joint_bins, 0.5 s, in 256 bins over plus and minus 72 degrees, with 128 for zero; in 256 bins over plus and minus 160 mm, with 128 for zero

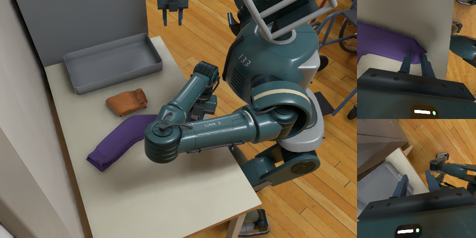R joints 112 81 -94 127 -77 101 -47, 329 -328 918, 1 0 -100, -100 -7 -1, 45. L joints 95 21 -98 139 -95 96 25, 259 87 817, 17 19 -97, -99 7 -15, 25. Torso joints 261. Base. Camera 306 810 1784, 0 -61 -79, -100 0 0

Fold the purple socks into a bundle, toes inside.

128 128 128 128 128 128 128 104 128 128 128 127 127 128 127 1 128 128 128 128
